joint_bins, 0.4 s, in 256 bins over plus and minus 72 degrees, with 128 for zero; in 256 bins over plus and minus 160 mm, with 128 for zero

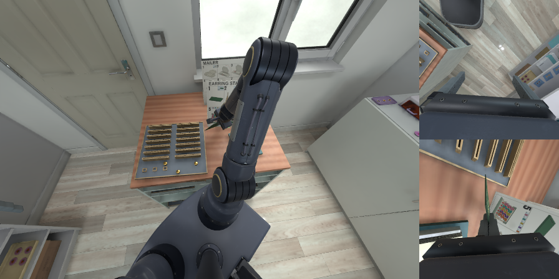R joints 32 16 -17 122 40 3 18, 362 -485 121, 41 -20 -89, 86 -24 45, 1. L joints 3 19 -9 82 -17 76 -8, 471 358 301, 0 0 -100, 0 100 0, 110. Torso joints 574. Base. Head -46 56. Camera 22 -52 756, 39 -40 -83, -72 -69 0

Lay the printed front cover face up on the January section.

193 128 189 130 132 126 105 0 128 128 128 128 128 128 128 255 128 128 128 128 128 128
